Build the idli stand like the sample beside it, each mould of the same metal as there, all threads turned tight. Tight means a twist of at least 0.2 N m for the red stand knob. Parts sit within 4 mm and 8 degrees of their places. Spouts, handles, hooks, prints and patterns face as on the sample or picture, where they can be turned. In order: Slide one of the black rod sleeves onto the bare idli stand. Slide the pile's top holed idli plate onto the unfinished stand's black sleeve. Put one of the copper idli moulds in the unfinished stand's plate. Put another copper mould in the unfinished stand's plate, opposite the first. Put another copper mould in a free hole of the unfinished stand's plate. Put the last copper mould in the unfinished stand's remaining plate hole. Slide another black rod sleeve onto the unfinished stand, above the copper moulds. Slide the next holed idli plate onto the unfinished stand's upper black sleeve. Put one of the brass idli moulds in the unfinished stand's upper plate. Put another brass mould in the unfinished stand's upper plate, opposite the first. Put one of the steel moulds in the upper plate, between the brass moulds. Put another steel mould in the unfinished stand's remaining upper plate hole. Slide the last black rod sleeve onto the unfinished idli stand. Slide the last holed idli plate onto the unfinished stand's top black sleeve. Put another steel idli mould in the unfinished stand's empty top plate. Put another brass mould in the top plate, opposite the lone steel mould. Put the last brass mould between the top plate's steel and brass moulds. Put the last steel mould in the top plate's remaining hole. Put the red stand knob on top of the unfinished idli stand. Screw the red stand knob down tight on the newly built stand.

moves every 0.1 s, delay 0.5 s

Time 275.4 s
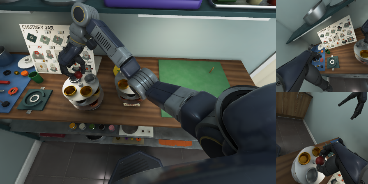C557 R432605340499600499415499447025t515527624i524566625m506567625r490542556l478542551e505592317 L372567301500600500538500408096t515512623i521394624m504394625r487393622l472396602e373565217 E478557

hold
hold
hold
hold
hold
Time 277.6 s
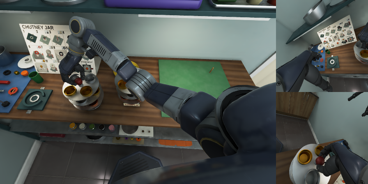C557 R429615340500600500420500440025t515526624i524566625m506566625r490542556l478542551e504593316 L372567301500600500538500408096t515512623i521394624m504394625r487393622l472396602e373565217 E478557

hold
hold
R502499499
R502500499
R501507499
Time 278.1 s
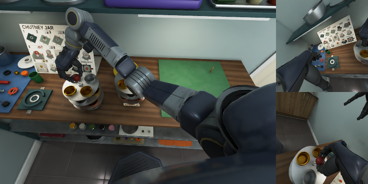C557 R429609340500600500420500440025t515526624i524566625m506566625r490542556l478542551e503590317 L372567301500600500538500408096t515512623i521394624m504394625r487393622l472396602e373565217 E478557

R501513499
R501514499
R501510499
R501508499
R502506499
R502503499
hold
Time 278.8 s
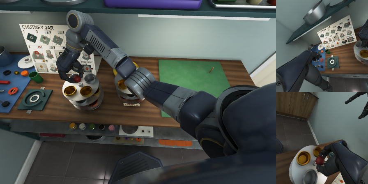C557 R429612340500600500420500440025t515526624i524566625m506566625r490542556l478542551e503592316 L372567301500600500538500408096t515512623i521394624m504394625r487393622l472396602e373565217 E478557

hold
R501500499
R501501499500504500500t503515496m499493498r500501500
R501502499500523500500
R502500499500544500500
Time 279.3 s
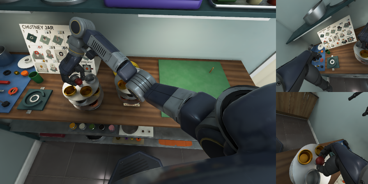C557 R429616340500600500420500440025t515526624i524566625m506566625r490542556l478542551e504594315 L372567301500600500538500408096t515512623i521394624m504394625r487393622l472396602e373565217 E478557

R502500498500553500500
R501500498500555500500
R501500499500556500500
R501500499500556500500
R501500498501556500500
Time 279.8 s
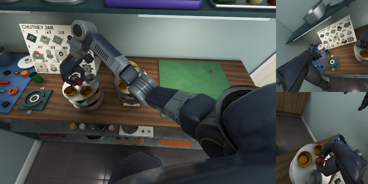C557 R429617340501600500408501461025t516526624i524566625m505566625r490543556l478542551e506598314 L372567301500600500538500408096t515512623i521394624m504394625r487393622l472396602e373565217 E478557

R501500499501556500500
R501500499500556500500
R501500499500556499500t501514496
R501500499500556499500
R502499499501552499500t501511498i500494499m500495499
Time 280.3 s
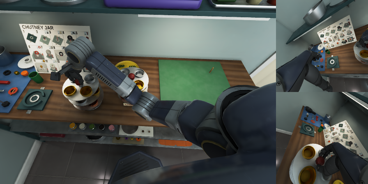C557 R429617340500600499419501559025t515526624i524566625m505566625r490543556l478542551e509611303 L372567301500600500538500408096t515512623i521394624m504394625r487393622l472396602e373565217 E478557

R502499499501533499500t501504500i500498500m500498500
R502499499500508500500t501499500i500501500m500501500
R502499499499480500500t501498500i499503500m500502500
R502499499500459500500t501497500i499504500m500503500
R502499499500449500500t500496500i500504500m500504500
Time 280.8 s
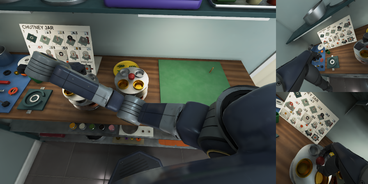C557 R429617340499600500509501600025t514526624i524566625m505566625r490543556l478542551e495605296 L372567301500600500538500408096t515512623i521394624m504394625r487393622l472396602e373565217 E478557

R502499499500447500500i500504500m500504500r500500503l501498504
R501499499500447500500m501503500r500499504l500499503
R501500500500447500500r500498507l501498506
R502500500500447501500r500499504l500499503
R502499500500447501500r499501503l500500503
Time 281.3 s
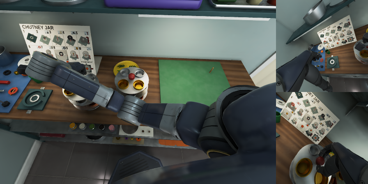C557 R429617340500600500487500599031t515523624i523570626m505570626r490543556l478542551e496605296 L373567301500600500538500408096t515512623i521394624m504394625r487393622l472396602e373565218 E478557

R501499500500447500500r500500502l500500502
R501499500500447500500t500505500i500495500m500495500r500499503l501499503
R502499500499447500500i500494500m500494500l501499502
R502499500499451500500t500505500i500494500m500494500
R502499499500469501500t500505500i500494500m500494500
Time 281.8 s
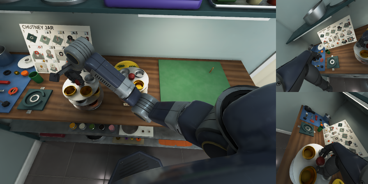C557 R429617339500600500410500543037t515521624i523573626m506573626r490541562l478539557e509612302 L372567301500600500538500408096t515512623i521394624m504394625r487393622l472396602e373565217 E478557

R501499498500489501500t500499500i500498500m500494500
Rt500503499i500497499m500498499
R502499499500504500500t501509498i499495499m500497498r500500499l500501499
R502500499500523500500t501513497i499495498m500496497r500500497l501500497
R502499499500544500500l501500497
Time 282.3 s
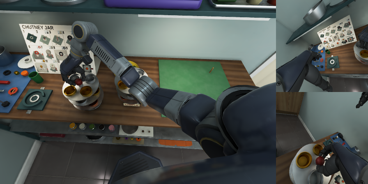C557 R429617340500600500411500454028t515525625i524568626m506567626r490540566l479539560e506599313 L372567301500600500538500408096t515512623i521394624m504394625r487393622l472396602e373565217 E478557

R502499499500554500500i499494498m500495498r500500497l501500497
R502499499500555500500t502513497m500493498r500500497l501500497
R501499499500555500500t502514497i499492498m500492497
R501499499500556500500i499491498m500491497r500500497l500500498
R501499499501556500500l500500498
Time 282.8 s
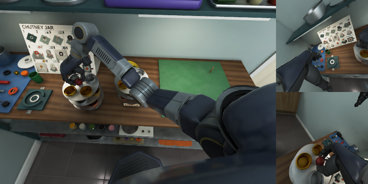C557 R429617339500600500404500471025t514526624i524566625m506566625r490540564l479539558e507600312 L373567301500600500538500408096t515512623i521394624m504394625r487393622l472396602e373565217 E478557

R501499499501556500500t503514496r500501497l500501498
R501499499500556499500
R501499499500556499500
R501499499500556499500r499501499l500501499
R502498499500552499500t502511498i499494499m500494498
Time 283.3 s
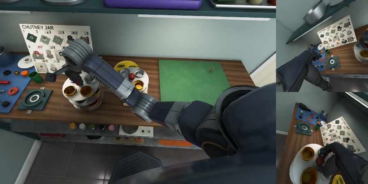C557 R429617339500600499427500568024t514527624i524566625m506566625r490540559l479539554e509612302 L372567301500600500538500408096t515512623i521394624m504394625r487393622l472396602e373565217 E478557

R502498498501532499500t501504499i500498499m500498499r500500499
R501499498500508500500t500499500i500501500m500501500r501499501l500499501
R502499499499479500500t500498500i500502500m500502500
R502499499500456500500t500497500i500503500m500503500
R502500499500446500500t500496500i500504500m500504500
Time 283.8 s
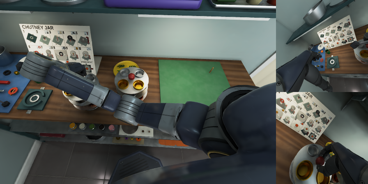C557 R429617340499600500521501598024t515526624i524566625m506566625r490541557l479541552e493603295 L372567301500600500538500408096t515512623i521394624m504394625r487393622l472396602e373565217 E478557

R501500499500445500500t500495500i500505500m500505500r500499502l501500503e533523513
R501499499500445500500t500497500i499504500r499501505
R502499500500445500500r499501505l500499502
R502499500500444500500r499499503l500500502
R502500500500444500500r500499503l500500502
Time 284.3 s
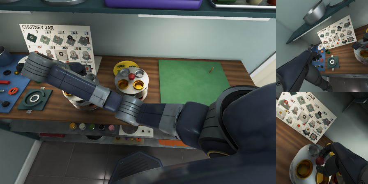C557 R429617339500600500496500600031t515524624i525569626m506569626r491541558l478540552e494604295 L373567301500600500538500408096t515512623i521394624m504394625r487393622l472396602e373565218 E478557

R502500500500445501500r500500502l500500502
R501499500499445501500t501504500i500495499m500495499r500500503l500500503
R501499500499444500500t501505500i500494499m500494499r500500502
R502499500499448500500i500495500m500494500r500500501
R502498499499468501500t500504500i500497500m500495500
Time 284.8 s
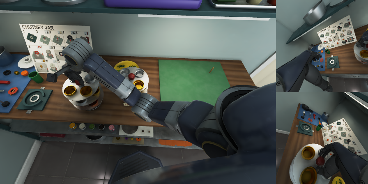C557 R429617339501600500412501547039t514520624i524574626m506574626r490540563l479539556e508611302 L372567301500600500538500408096t515512623i521394624m504394625r487393622l472396602e373565217 E478557

R502498499500489501500t500504500i500496500m500495500
R502499499500498500500t499499500i500496500m500501500
Ri500499501
Rt500506499i500499500m500496499r500500499
R502500500500504500500t501512498i499496499m500493498r500500497l501500497
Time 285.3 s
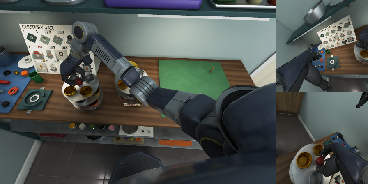C557 R429617339500600500411500454029t515524624i524568625m506568625r490540566l478539559e507599313 L372567301500600500538500408096t515512623i521394624m504394625r487393622l472396602e373565217 E478557

R501500500500523500500t500508499i500498499m500495499
R501500499500544500500t500508498i500497498m500495498r500500497
R502500499500554500500t500509498m500494498r500500497l500500498
R502500499500556500500t501511498i499496499r500500497l500500498
R501499499500556500500t501511497i499495499m499492497r500500497l501501498
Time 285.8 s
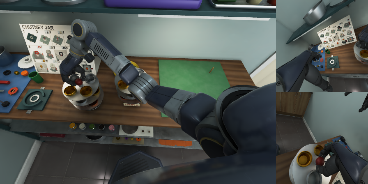C557 R429617339500600500413500450027t515525624i524566626m506567626r490540566l478539559e506597315 L372567301500600500538500408096t515512623i521394624m504394625r487393622l472396602e373565217 E478557

R501499499500555500500t502512497i499494499m499491497r500500497l501501498
R502499499500555500500t502513497l500501498
R502499499500556500500r500501498l500500498
R501499499500556499500l500501498
R502499499500556499500r500501498
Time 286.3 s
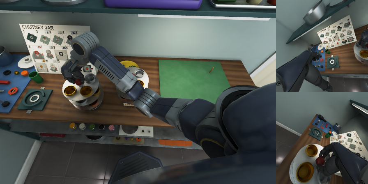C557 R429617339500600500406500533025t515526624i524566625m507567626r490540561l479540555e511609306 L372567301500600500538500408096t515512623i521394624m504394625r487393622l472396602e373565217 E478557

R502499500500556499500
R502499499500552499500t501510498i499495499m500493498
R502499499500533500500t500504499i500499499m500498499r500500501
R502499499500508500500t500499500i500501500m500501500
R502499499500478500500t500498500i500502500m500502500
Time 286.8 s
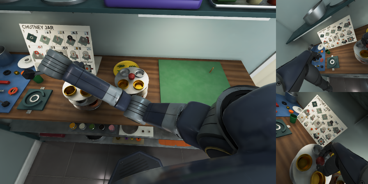C557 R429617339499600500480500598025t515527624i524566625m506567626r490541558l479541552e501609298 L372567301500600500538500408096t515512623i521394624m504394625r487393622l472396602e373565217 E478557

R502500499500456500500t500497500i500503500m500503500
R502500499500446500500t499496500i500504500m500504500
R502499499500444500500i500505500m500505500r500499503l500498504
R502499499500445500500m500503500r500499506l500499503
R501500499500445500500l500499506
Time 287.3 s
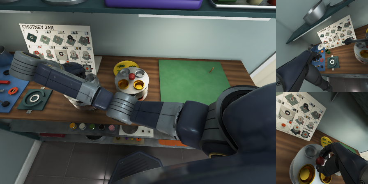C557 R429617340500600500534500594028t515525624i524567625m506568626r491541557l479542551e489597294 L373567301500600500538500408096t515512623i521394624m504394625r487393622l472396602e373565217 E478557

R501500500500444501500l500499504
R502499500500444501500r500500502l500499504
R502499500499445500500r500500502
R501499500499445500500t500505500i500496500m500495499r499500502
R501499500499444501500m500494499
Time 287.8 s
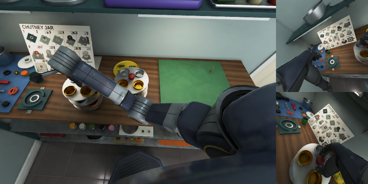C557 R429617339501600500439501579037t515521624i524573625m507573626r491540562l479540554e504611299 L372567301500600500538500408096t515512623i521394624m504394625r487393622l472396602e373565217 E478557

R502499500499448501500t500505500i500496500m500494500
R502498499500468501500t500500499i500496500m500495500
Rt500499500i500496500m500498500
R502499498500498500500i500496500m500501500
R502499499500503500500i500495500
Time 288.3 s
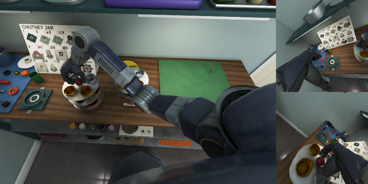C557 R429617339501600500401501487033t515523624i524571625m506571625r490540565l478539559e509607308 L372567301500600500538500408096t515512623i521394624m504394625r487393622l472396602e373565217 E478557

R502500499500523500500i500498500
R502500500500544500500t500506499i499498499m500496499
R502500500500554500500t501510498i499497499m500494498r500501498l501501498
R501499500500556500500t501513497i499495498m500493497r500500497
R501499500500556500500t501512497i499493498m499492497l501501497
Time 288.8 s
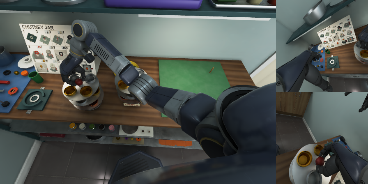C557 R429617339500600500413500450028t515523624i524566625m506568626r490540566l478539559e506597314 L373567301500600500538500408096t515512623i521394624m504394625r487393622l472396602e373565217 E478557

R501499500500555500500t501512497r500500497
R502499500500555500500r500500497l500500498
R502499500500556500500l500500498
R502499500501556500500t500510498i498494499m500493498r500501497l500500498
R502498500501556499500t500511497l500501498
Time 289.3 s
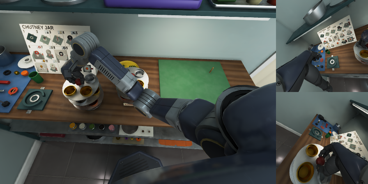C557 R429617339500600500405500533025t515526624i524565625m507567625r490540563l479540557e510610306 L372567301500600500538500408096t515512623i521394624m504394625r487393622l472396602e373565217 E478557

R503498500500556500500t500512497i498493498m500492498r500501497l500501498
R503499500500552500500t500509498i499495498m500494498
R503499499500533500500t500503499i500498499m500498499r500500501l500499500
R503499498500508500500t500499500i500501500m500501500l500499501
R503499499500479500500t500498500i500502500m500502500
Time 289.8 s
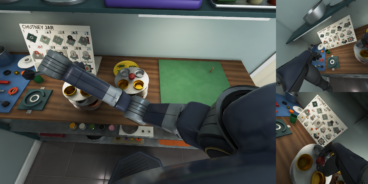C557 R429617339500600500480500598025t515526624i524565625m506567625r490540559l478540554e501609298 L373567301500600500538500408096t515512623i521394624m504394625r487393622l472396602e373565217 E478557

R503499499499456500500t500497500i500503500m500503500e529527512
R502500499500446500500t500496500i500504500m500504500
R501500500500444500500i500506500m500504500r500500502l501500502
R501500500500444500500i499504500r500498503l500500503
R501499500500444500500t500499500r500498503l500500503
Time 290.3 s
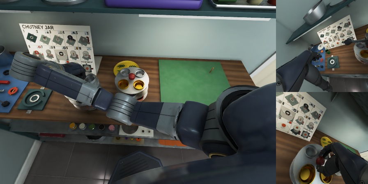C557 R429617339500600500534500594027t516525624i524567625m506568626r490541559l478540553e489597294 L373567301500600500538500408096t515512623i521394624m504394625r487393622l472396602e374565217 E478557

R501499499500445500500r500499503
R502499499499445501500t500499500l501500502
R502499500499444501500r500500502
R502499501499444501500t500504500i500496500m500495499r500501503l501499502
R501499500499445500500i500495500r500501502
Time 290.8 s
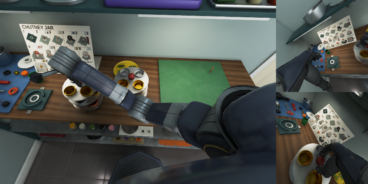C557 R429617339501600500439500579037t515521624i524573625m506573626r490540561l478540556e505610300 L372567301500600500538500408096t515512623i521394624m504394625r487393622l472396602e373565217 E478557

R501499500499449501500i500495500m500495500l500499501
R501498500499468501500t500503500i500495500m501496500
R502498499500488501500t500498500i500495500m501496500
Ri500495500m500495500
Rt499502500i500499500m500499500
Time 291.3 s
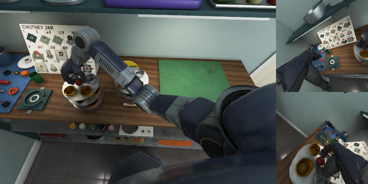C557 R429617339501600501401501487033t515523624i523571625m506571625r490539565l479540559e510607309 L372567301500600500538500408096t515512623i521394624m504394625r487393622l472396602e373565217 E478557

R502500500500504500500t500509499i500497499m500497499r500501499l500500499
R502500500500523500500t500514497i499495498m500495497r500500497l501500497
R502500500500544499500t501514497i499493498m499493497
R502500499500554500500t501514497i499492498m499492497r500500497l501501497
R502499499500556500500t502513497r500500497
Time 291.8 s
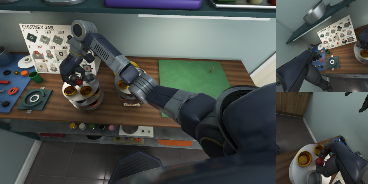C557 R429617339500600500414500450028t516522624i524565626m506566626r490540566l479539559e506597315 L372567301500600500538500408096t515512623i521394624m504394625r487393622l472396602e373565217 E478557

R502499499500556500500m500491497r500500497l500500498
R502500499500555500500r500500497l500500498
R502499499500555500500
R502499499500556500500r500501497l500501498
R502499499500556499500
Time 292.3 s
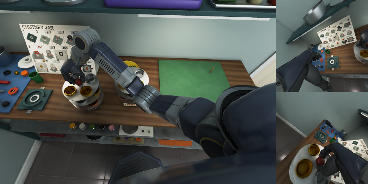C557 R429617339500600500401500512025t515526624i524565625m506566625r490540562l479540556e510607309 L372567301500600500538500408096t515512623i521394624m504394625r487393622l472396602e373565217 E478557

R502499499500556499500
R501499499500556499500r499501499l500501499
R502499498500552499500t501510498i499494498m500494498r500501499
R502499498500532500500t500504499i500498499m500498499
R502499498500508500500t500499500i500501500m500501500r500499501l500499501
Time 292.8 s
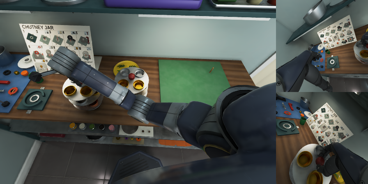C557 R429617340499600500460500592025t515526624i524565625m506566625r490541558l479540553e505610300 L373567301500600500538500408096t515512623i521394624m504394625r487393622l472396602e373565217 E478557

R502499498500479500500t500498500i500502500m500502500r500499501
R502500499500456500500t500497500i500503500m500503500
R502500499500446500500t500496500i500504500m500504500
R501499499500444500500i500506500m500505500r500500503l500500502
R501499499500444500500t500498500i499504500r500500504e531516514
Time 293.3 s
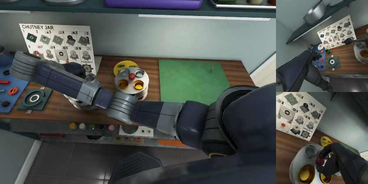C557 R429617340500600500539500592026t515525624i524566625m507567625r490542557l478541552e489597294 L373567301500600500538500408096t515512623i521394624m504394625r487393622l472396602e373565217 E478557

R501500500500445500500l501499505
R501500500500445501500r500500502
R502499500499444501500r500500502l501499504
R502499500499444500500r500500502l500500502
R501499500500445500500t500504500i500496500m500495500r500500504
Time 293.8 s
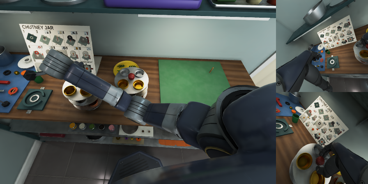C557 R429617339501600500456500590037t515521624i524572626m507573626r490540559l478540554e501609298 L372567301500600500538500408096t515512623i521394624m504394625r487393622l472396602e373565218 E478557

R501499500499445501500t500505500i500495500l500500501
R502499500499448501500i500495500m500494500
R502498500500468501500t500504500i500495500m500494500
R501499499500489500500t500498500i500495500m500494500
R502499499500498500500i500494500m500500499
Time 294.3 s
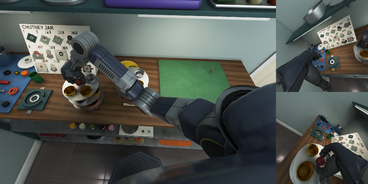C557 R429617339501600501400501508038t515520624i523573625m507573626r490540564l479539559e510609307 L372567301500600500538500408096t515512623i521394624m504394625r487393622l472396602e373565217 E478557

R503499499500503500500t499504499i500499499m500498499r500500499
R503500500500523500500t500511498i500497498m499495498r500500498l500500498
R502500500500544500500t501515497i499494498m499492498r500500497l501500497 L502499500
R502499499500554500500t502512498r500500497
R502499499500556500500t502512497i499493498m500492497r500500497l501501497
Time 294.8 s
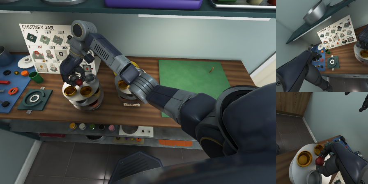C557 R429617339500600500413500450027t516523624i524566626m507566626r490540566l479539560e507597315 L372567301500600500538500408096t515512623i521394624m504394625r487393622l472396602e373565217 E478557

R501500499500556500500m500491496r500500497
R501499499500555500500i499492497r499500497l500500498
R502499499500555500500i499493498r499500497l500500498
R502499498500556500500
R501499498501556499500t501512497m500492497r500501497l500501498
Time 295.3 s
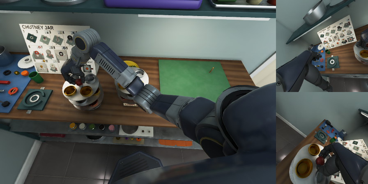C557 R429617339501600500401501512024t515527624i524566625m506566626r491540563l479539557e511607309 L372567301500600500538500408096t515512623i521394624m504394625r487393622l472396602e373565217 E478557

R501499499501556499500
R501499499500556499500
R501498498500552500500t501509498i499495499m500494498l500500499
R502498498500532500500t500503500i500498500m500498500l500501500
R502499498500508500500t500499500i500501500m500501500r500500501l500500501
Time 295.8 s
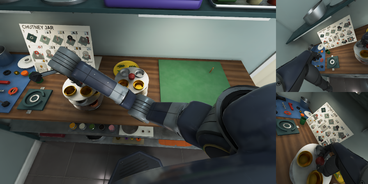C557 R429617340499600499460500592024t515526624i524565625m506566625r490540559l479540553e505610300 L372567301500600500538500408096t515512623i521394624m504394625r487393622l472396602e373565217 E478557

R502499499500479500500t500498500i500502500m500502500
R502500499500456500500t501497500i500503500m500503500
R502500499500446500500t500496500i500504500m500504500
R501500499500444500500i500505500m500505499r500500502l501499502
R501499499500444500500i499504500r500500504l501499504
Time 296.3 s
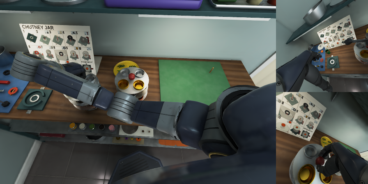C557 R429617340500600500539500592026t515525624i525566625m507566626r490541557l478541552e489597295 L373567301500600500538500408096t515512623i521394624m504394625r487393622l472396602e373565217 E478557

R501499499500445500500m500502500l500500503
R501499500500445500500r500500502l500500503
R502500500500444501500r500500502
R502500500499444501500r500500502l500500502
R502499500499445500500t500504500i500496500m500495500r500499503l501499502
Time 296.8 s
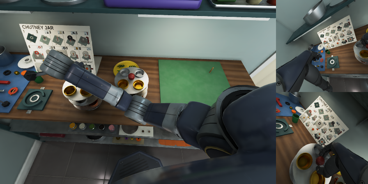C557 R429617339500600500456500590036t515521624i525572625m507572625r490541559l479540554e502609298 L372567301500600500538500408096t515512623i521394624m504394625r487393622l472396602e373565218 E478557

R501499500499445500500i500495500
R501499500499448501500t500504500i500495500m500495500r500500502
R501498500500467501500t500503500i500495500m500495500
R502498499t500499500i500495500m500495500
Ri500494500m500494500
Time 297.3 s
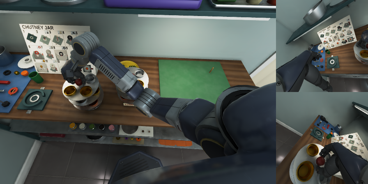C557 R429617339501600500400501508037t515521624i524573625m507573625r490541564l478540558e510609306 L372567301500600500538500408096t515512623i521394624m504394625r487393622l472396602e373565217 E478557

Rt500504499i500498499m500498499
R502500500500504500500t501510498i499497499m500497498r500500498l500500498 L503500499t500496501i500504501m500504500r500504500l500503502
R503500500500523500500t501516497i499495498m499495497r500500497l500500497 L505504499501502501500t500489501i500512501m500512500r500512500l500509505
R502500499500544500500i499494498m499494497r500500497 L507508499503504501500t500489501i500514501m500512500r500512500
R502499499500554500500i499493498m500492497r500500497l501501497 L509511498504506501500t500487500i500511500m500512500r500512500l501509504
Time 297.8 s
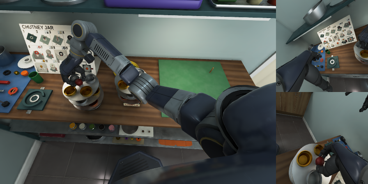C557 R429617339500600500414500450028t515523624i524566626m507566626r490540566l479539560e506597315 L372567301500600500538500408096t515512623i521394624m504394625r487393622l472396602e373565217 E478557

R501499499500555500500i499492498r500500497 L510514497505507502500t500488500i500511500m500512500r500512500l501510503
R501500499500556500500m500491497r500500497l501501498 L511517498505508502500t500488500i500511500m500512500r500512500l500510502
R501499499500556500500t502513497r500500497l500500498 L513520498506510502500t500487500i500511500m500512500r500512500l500512501
R501499499500555500500 L515522497507511501500t500489500i500512500m500512500r500512500l500512500
R502499499500555500500t503513497r500501497l500500498 L516523497508511501500t500490500i500512500m500512500r500512500l500511500e515534486
